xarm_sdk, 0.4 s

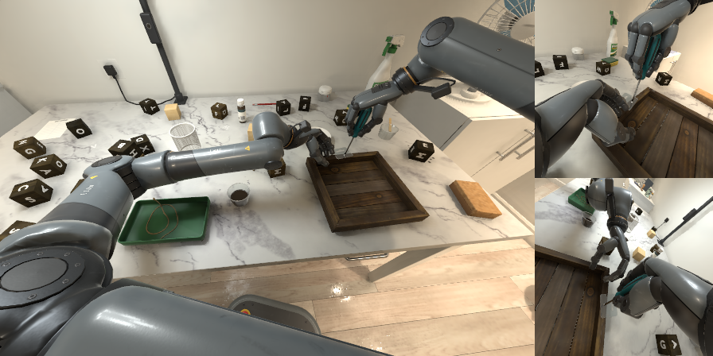R 619 -145 132, -1 -2 -100, 6 100 -2, 1, tips 24 36 122, 25 62 126, 6 46 119, -14 43 56. L 561 -74 65, -14 -71 -69, -98 22 -3, 34, tips 17 -22 124, 26 -72 125, 6 -72 124, -15 -72 121. Base. Head 13 50. Camera 123 17 442, 63 14 -76, 22 -98 0
right.set_servo_cartesian([618.7, -145.5, 132.5, -179.0, -0.7, 176.7])
right.set_gripper_position(13)
right.move_thumb(24.2, 36.3, 122.1)
right.move_index(24.9, 62.2, 125.7)
right.move_middle(5.6, 46.4, 118.9)
right.move_ring(-13.6, 43.2, 56.2)
left.set_servo_cartesian([561.0, -73.8, 65.2, -177.7, -46.5, -104.4])
left.set_gripper_position(302)
left.move_thumb(16.7, -21.6, 123.5)
left.move_index(25.8, -72.2, 124.5)
left.move_middle(5.6, -72.1, 124.5)
left.move_ring(-14.8, -72.2, 120.6)
base.move(0.0, 0.0, 0.0)
head.move(12.6, 49.6)

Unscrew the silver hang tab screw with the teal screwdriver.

right.set_servo_cartesian([617.0, -143.8, 129.3, -179.3, -0.6, 131.9])
right.set_gripper_position(5)
right.move_thumb(21.6, 51.4, 116.1)
right.move_index(22.8, 44.8, 119.6)
right.move_middle(5.6, 46.7, 118.9)
right.move_ring(-13.5, 43.2, 56.2)
left.set_servo_cartesian([561.4, -73.4, 54.1, -179.9, -46.7, -102.5])
left.set_gripper_position(306)
left.move_thumb(17.0, -20.9, 123.7)
left.move_index(26.0, -72.1, 124.5)
left.move_ring(-14.9, -75.6, 122.3)
base.move(0.0, 0.1, 0.0)
